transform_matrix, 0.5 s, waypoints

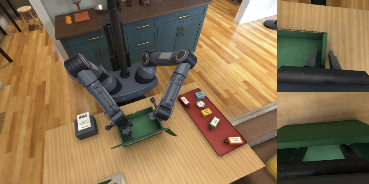R 451 -124 16, 0 18 -98, -100 0 0, 90. L 420 64 38, -45 1 -89, 1 100 0, 32. Base. Camera 849 -153 901, -60 17 -78, 35 93 -6
right matrix: 0.002 -1.000 -0.003 0.451 -0.984 -0.002 0.176 -0.124 -0.176 0.002 -0.984 0.016; gripper: 0.090
left matrix: -0.891 0.014 -0.453 0.420 0.011 1.000 0.009 0.064 0.453 0.003 -0.892 0.038; gripper: 0.032
base: 0.000 0.000 0.000

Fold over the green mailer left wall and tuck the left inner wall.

right matrix: -0.003 -1.000 -0.023 0.451 -0.984 -0.001 0.177 -0.124 -0.177 0.023 -0.984 0.024
left matrix: -0.910 0.014 -0.414 0.422 0.012 1.000 0.007 0.065 0.414 0.001 -0.910 0.054
